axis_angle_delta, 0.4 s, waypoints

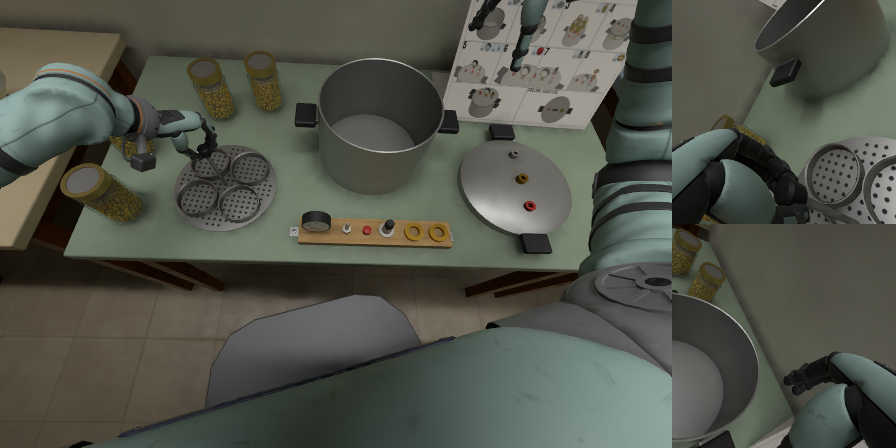R 477 -361 312, 0 0 -100, 99 17 0, 81, tips 13 -10 103, 18 89 104, 3 90 105. L 525 134 131, 0 -1 -100, -63 77 -1, 15, tips 12 -27 104, 18 -55 105, 3 -53 104. Base. Head -14 58. Camera 145 -18 563, 37 -13 -92, -24 -97 4

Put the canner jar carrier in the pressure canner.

right position: 0.0 0.0 0.0
left position: 0.0 0.0 5.5; gripper: 0.0; thumb: 0.2 -1.6 -0.6; index: -0.1 1.5 -0.5; middle: 0.0 0.4 -0.1
